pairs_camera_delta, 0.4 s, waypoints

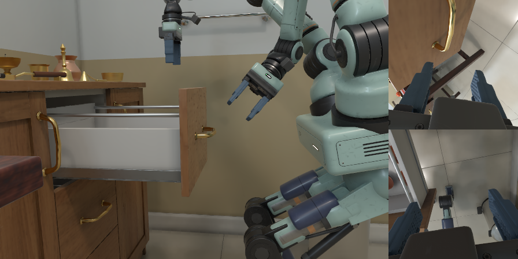R -74 -243 1068, 2 99 14, 16 -15 98, 94. L 125 -57 800, -63 73 -25, 76 65 -3, 55. Camera 457, -2 -99 -14

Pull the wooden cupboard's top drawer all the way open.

R: position x=+0 y=+0 z=+0 | L: position x=+1 y=-1 z=-1 rotation rx=-0.2 ry=-0.1 rz=-0.4
